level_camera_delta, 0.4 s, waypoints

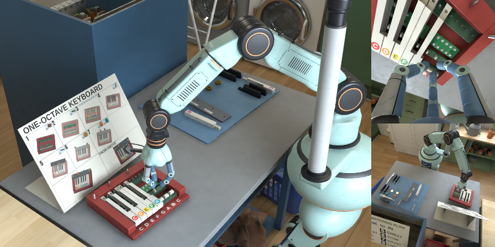R -80 1063 1152, -2 100 -4, 62 4 79, 18, tips 0 -17 147, 15 8 147, -15 8 147. Base. Camera 1140, 1 59 81, 100 -1 0

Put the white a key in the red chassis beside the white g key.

R500500500t500500500i500500500m500500500 B504484512
